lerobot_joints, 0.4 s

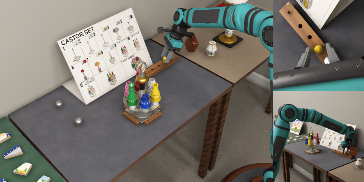R joints -4 16 99 25 61 93, 802 134 44, 7 37 -93, 98 -18 0, 42. Camera -358 830 1009, 68 -31 -66, -43 -90 -2
{"j1.pos": -4.0, "j2.pos": 16.1, "j3.pos": 99.2, "j4.pos": 24.9, "j5.pos": 61.0, "j6.pos": 92.5, "grip.pos": 39}

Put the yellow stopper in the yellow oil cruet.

{"j1.pos": -4.0, "j2.pos": 16.1, "j3.pos": 99.3, "j4.pos": 24.7, "j5.pos": 61.0, "j6.pos": 92.6, "grip.pos": 0}
